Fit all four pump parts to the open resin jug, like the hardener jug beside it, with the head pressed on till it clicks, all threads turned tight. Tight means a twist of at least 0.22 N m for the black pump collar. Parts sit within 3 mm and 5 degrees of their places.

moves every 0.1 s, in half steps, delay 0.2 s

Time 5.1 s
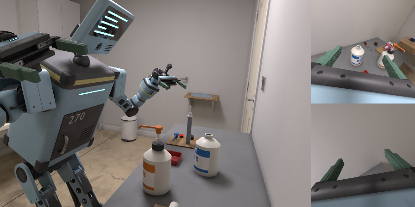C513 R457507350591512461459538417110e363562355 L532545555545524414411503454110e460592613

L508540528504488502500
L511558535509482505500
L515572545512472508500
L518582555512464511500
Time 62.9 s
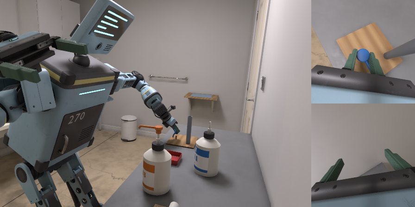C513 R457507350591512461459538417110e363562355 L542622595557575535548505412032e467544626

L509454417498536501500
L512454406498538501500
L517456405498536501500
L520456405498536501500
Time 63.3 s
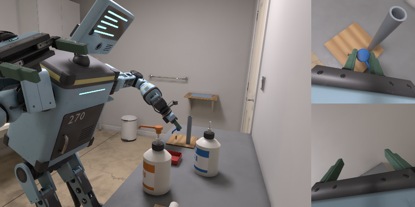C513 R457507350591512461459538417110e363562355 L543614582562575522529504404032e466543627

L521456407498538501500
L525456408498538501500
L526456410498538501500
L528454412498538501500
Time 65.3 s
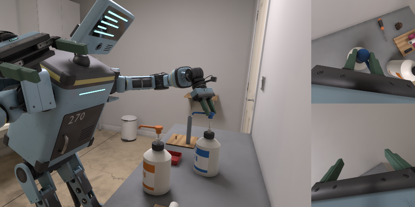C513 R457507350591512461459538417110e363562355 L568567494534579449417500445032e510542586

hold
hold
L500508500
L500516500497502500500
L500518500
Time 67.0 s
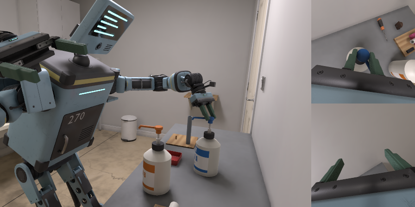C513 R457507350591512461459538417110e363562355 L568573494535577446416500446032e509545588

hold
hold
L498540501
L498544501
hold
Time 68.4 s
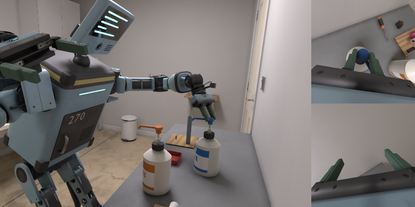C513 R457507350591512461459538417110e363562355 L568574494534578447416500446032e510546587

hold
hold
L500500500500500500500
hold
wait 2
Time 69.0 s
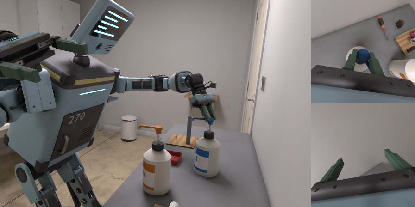C513 R457507350591512461459538417110e363562355 L569574494534578448416500446032e510546587

L498500501500500500522
hold
hold
hold
L500496503
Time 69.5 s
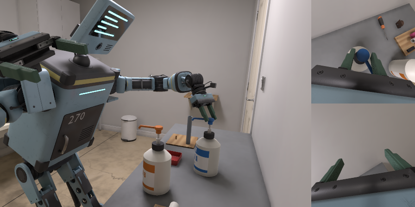C513 R457507350591512461459538417110e363562355 L568574494534578447416500446049e510546587

L496482508
L490464513
L480448520
L465436524
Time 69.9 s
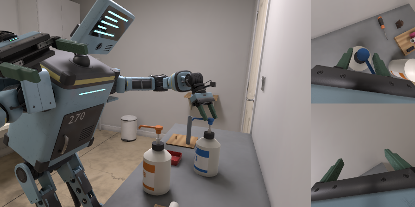C513 R457507350591512461459538417110e363562355 L568572495534578448416500446054e509545588

L445430525
L431436524
L429448518
L438462513
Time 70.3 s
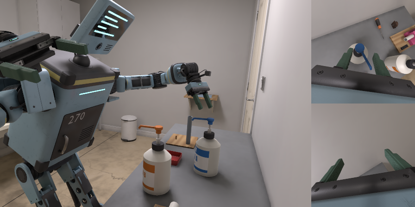C513 R457507350591512461459538417110e363562355 L560559500534578447416500446054e507540593

L455476509
L473486505
L487496500
hold
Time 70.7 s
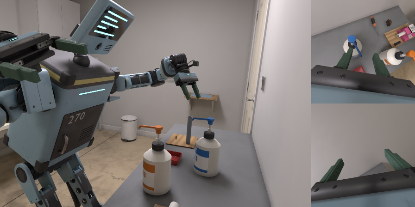C513 R457507350591512461459538417110e363562355 L547549503534578447416500446054e503537598

hold
hold
hold
hold
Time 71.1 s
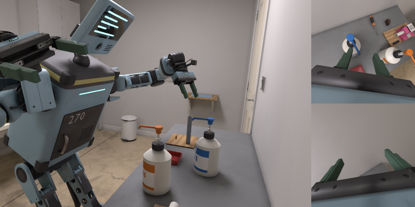C513 R457507350591512461459538417110e363562355 L545549503533578447416500446054e503537598

hold
hold
hold
hold
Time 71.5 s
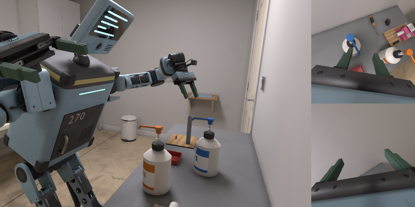C513 R457507350591512461459538417110e363562355 L545549503533578447416500446054e503537598

hold
hold
hold
hold
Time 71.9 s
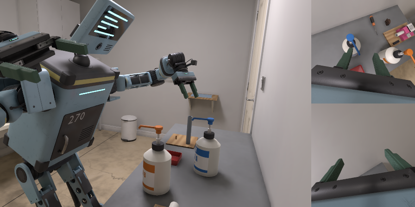C513 R457507350591512461459538417110e363562355 L545549503533578447416500446054e503537598

done
